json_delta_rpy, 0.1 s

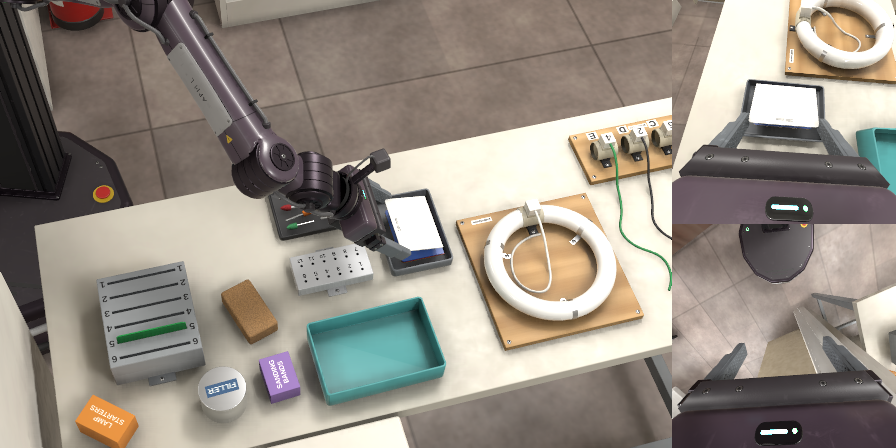R 375 18 263, 0 0 -100, 0 100 0, 110. L 335 835 46, -21 60 -77, 94 33 0, 99. Base. Camera 1221 800 1395, -54 -3 -84, -9 100 2

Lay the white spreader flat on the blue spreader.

{"left": {"position": {"x": -0.7, "y": 1.9, "z": -5.5}, "grip": 0.82}}
